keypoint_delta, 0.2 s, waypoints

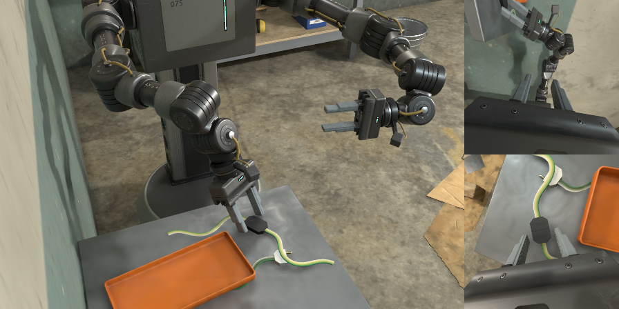R 21 793 742, 34 91 -26, -60 0 -80, 52. L 206 656 921, -99 -2 -17, 2 -100 3, 40. Camera 809, -1 64 77, 100 2 0

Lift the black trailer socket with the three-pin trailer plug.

R500500500476500468524500532 L500500500
